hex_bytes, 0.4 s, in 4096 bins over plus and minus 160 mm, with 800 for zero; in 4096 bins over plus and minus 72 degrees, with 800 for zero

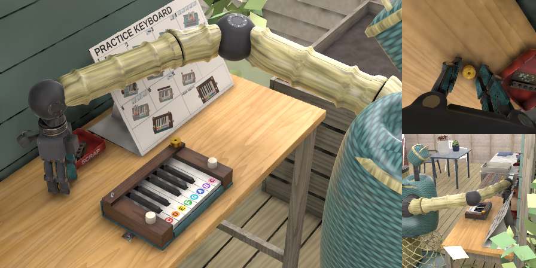R -331 1023 1157, 0 100 0, 18 0 98, 42. Camera 1049, 0 61 79, 100 0 0

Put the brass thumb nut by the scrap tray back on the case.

8007F5805800800800FFF
